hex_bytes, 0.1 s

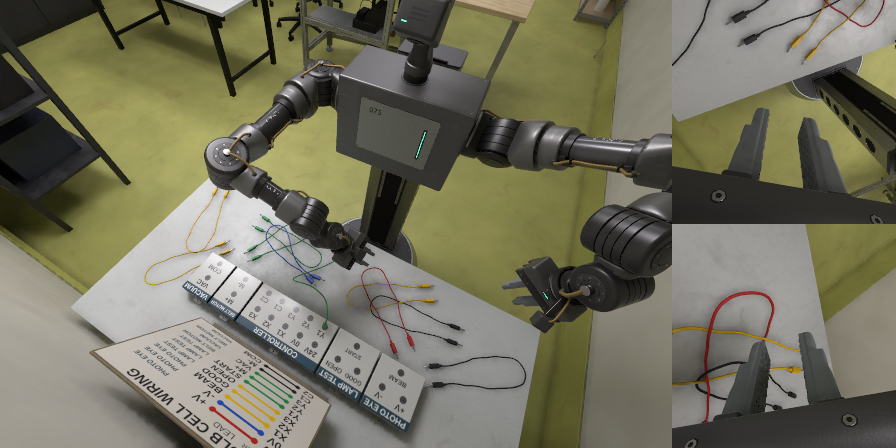R 122 843 410, 61 79 7, 51 -46 72, 26. L 404 616 221, -10 96 26, -51 -28 82, 26. Base. Camera 946, 2 84 53, 100 -3 0

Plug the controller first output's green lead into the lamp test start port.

8408137EC7DA81C782C37800800800800800800C2F800800800
